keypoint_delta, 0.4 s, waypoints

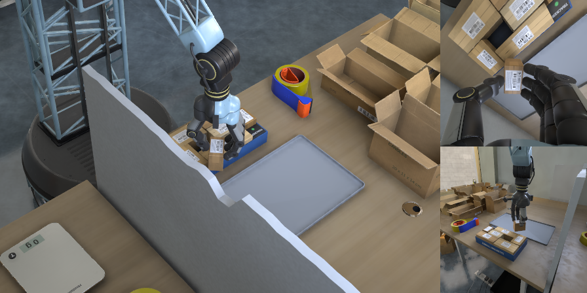R 42 1306 1250, 4 100 0, 100 -4 -5, 34, tips 0 -30 176, 30 27 178, 0 27 178, -30 27 178. Base. Camera 1448, 3 72 69, 100 -4 0

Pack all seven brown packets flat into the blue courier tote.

R474502569520500516475501474t500508497i500496499m500495499r500495499 B500500500
